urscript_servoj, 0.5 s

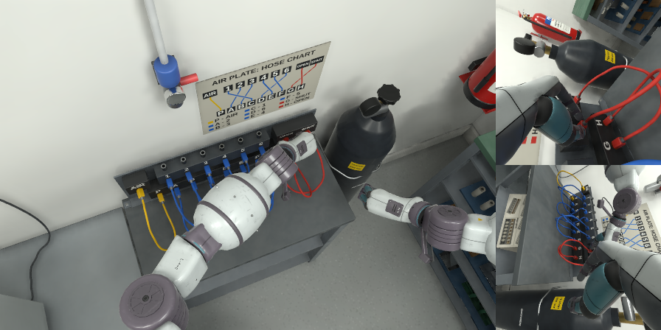R joints 71 82 -88 129 16 -36 21, 565 -359 956, 49 -34 -81, 62 78 5, 23, tips 21 28 153, 22 88 155, 9 54 93. L joints 80 13 -87 75 49 -33 -21, 818 -202 924, 58 1 -81, -9 99 -5, 3, tips 19 -42 153, 26 -76 156, 9 -56 79. Torso joints 545. Base. Camera 347 153 2059, 36 -17 -92, -37 -93 2
servoj([1.2385, 1.4341, -1.5421, 2.2442, 0.2752, -0.6229, 0.3670]) # right
rq_move(206) # right
set_thumb([0.021, 0.028, 0.153]) # right
set_index([0.022, 0.088, 0.155]) # right
set_middle([0.009, 0.054, 0.093]) # right
servoj([1.4004, 0.2282, -1.5202, 1.3066, 0.8568, -0.5744, -0.3702]) # left
rq_move(248) # left
set_thumb([0.019, -0.042, 0.153]) # left
set_index([0.026, -0.076, 0.156]) # left
set_middle([0.009, -0.056, 0.079]) # left
set_torso([0.545])
set_base([0.000, 0.000, 0.0000])

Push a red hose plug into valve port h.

servoj([1.2425, 1.4169, -1.5319, 2.2655, 0.2802, -0.6690, 0.3758]) # right
rq_move(197) # right
set_thumb([0.021, 0.025, 0.153]) # right
set_index([0.022, 0.091, 0.154]) # right
set_middle([0.009, 0.054, 0.092]) # right
servoj([1.3705, 0.3630, -1.4520, 1.5782, 0.6799, -0.7379, -0.1778]) # left
rq_move(211) # left
set_thumb([0.021, -0.029, 0.153]) # left
set_index([0.022, -0.088, 0.155]) # left
set_middle([0.009, -0.056, 0.087]) # left
